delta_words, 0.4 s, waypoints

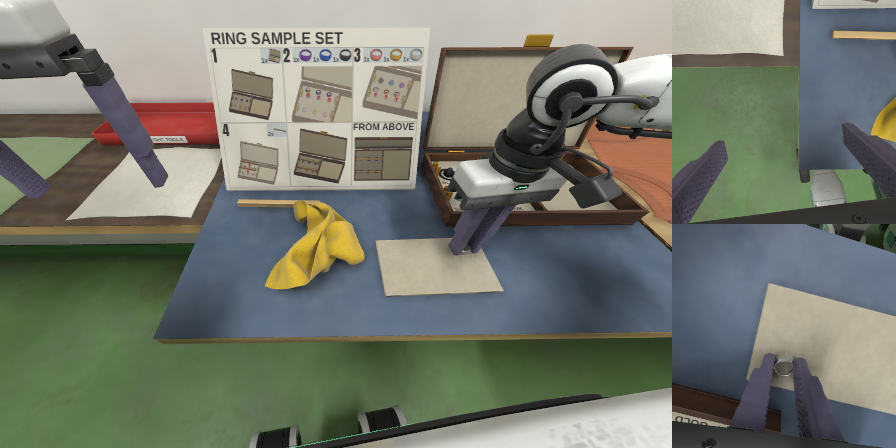R 226 355 262, 0 100 0, -99 0 -15, 22. L -292 194 242, 0 100 0, 99 0 15, 128. Base. Head -9 49. Camera 375, 0 75 66, 100 0 0

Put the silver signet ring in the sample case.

R up 14 close 5 L right 0 B500500500
